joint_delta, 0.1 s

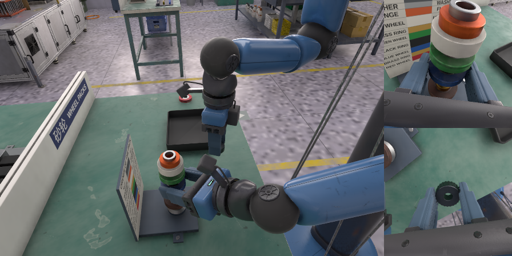R joints -5 -9 112 0 -103 -126, 377 -191 130, 0 0 -100, -75 -66 0, 35. L joints -28 10 61 82 -35 86, 514 -153 113, 40 -85 -35, -90 -43 0, 55. Torso joints 816. Camera 634 171 531, -36 -70 -62, -87 49 -4

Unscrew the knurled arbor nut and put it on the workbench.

R508455498500546579465 L500474600405483619490
